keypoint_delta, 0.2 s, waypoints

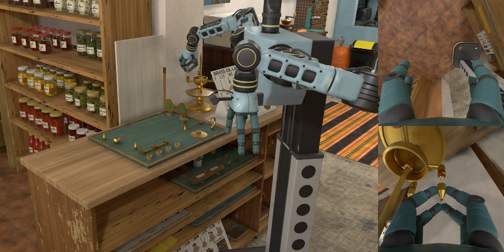R -1 515 2167, -15 87 48, -96 0 -29, 11, tips 19 -12 131, 19 15 131, -19 7 128, -19 -5 128. L 143 416 955, 0 100 0, -16 0 99, 112, tips 19 66 131, 19 -66 131, -19 -66 131, -19 66 131. Base. Camera 751, 1 37 93, 100 -1 0

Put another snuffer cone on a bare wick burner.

R500501499490501496510502502t500510496i500482492m500493497r500507496 L500500500 B500500500
